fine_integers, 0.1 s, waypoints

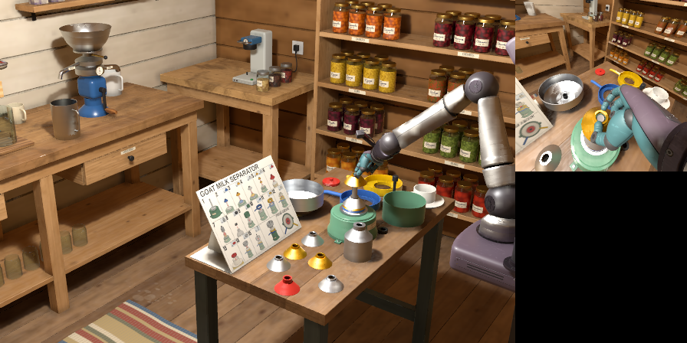R 636 -78 236, 43 25 -87, 50 -86 0, 14, tips 18 26 107, 17 65 108, 6 45 63, -10 43 56, -22 41 51. Base. Camera -548 1798 1178, 61 -69 -39, -75 -66 0
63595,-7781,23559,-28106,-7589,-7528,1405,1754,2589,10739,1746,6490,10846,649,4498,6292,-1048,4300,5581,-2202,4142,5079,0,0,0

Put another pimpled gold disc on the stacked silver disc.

63570,-7752,22460,-28095,-7589,-7543,0,1747,3586,10248,1975,5235,10251,651,4502,6288,-1070,4331,5559,-2110,4006,5198,0,1,0
